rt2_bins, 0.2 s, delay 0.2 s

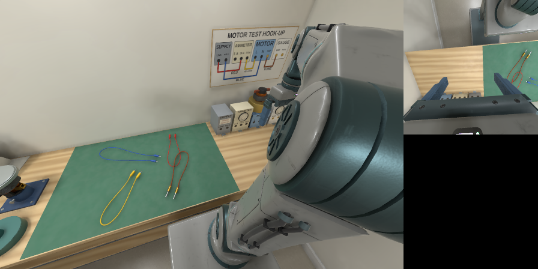R 293 -241 396, 0 0 -100, 0 100 0, 110. Base. Camera 2 126 690, 69 -21 -69, -29 -96 0

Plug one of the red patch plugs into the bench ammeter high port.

0 128 128 113 128 128 128 0 128 128 128
